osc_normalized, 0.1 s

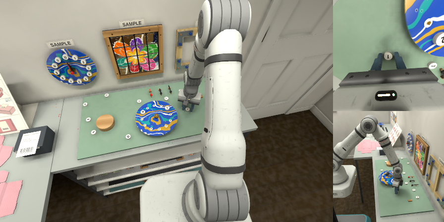R 534 -40 26, 0 0 -100, 38 93 0, 34. Base. Head -7 53. Camera -2 141 748, 59 -7 -80, -12 -99 0

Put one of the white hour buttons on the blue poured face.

[0.000, -0.001, -0.003, -0.001, -0.006, 0.000, 0.37, 0.000, 0.000, 0.000, 0.000, 0.000]
